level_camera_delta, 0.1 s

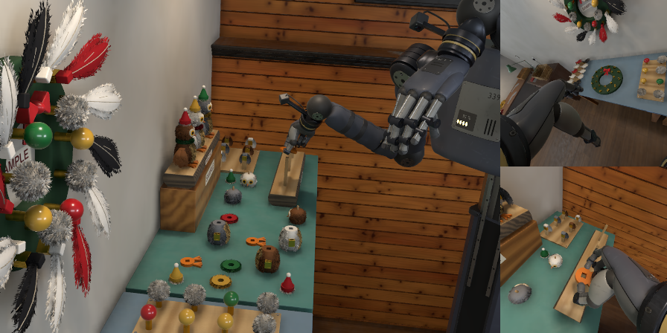R 141 629 1727, -38 92 0, 8 4 100, 19, tips 17 23 107, 17 69 108, 6 45 63, -10 43 56, -22 41 51. L 280 294 904, 0 100 0, 79 0 62, 96, tips 15 12 123, 21 -106 124, 4 -106 125, -13 -107 122, -28 -104 102. Base. Camera 775, 2 37 93, 100 -5 0

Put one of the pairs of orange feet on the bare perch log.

R507509502506510499485t500503499i501494498m500500501r500500500l501500501 L500500500 B500500500
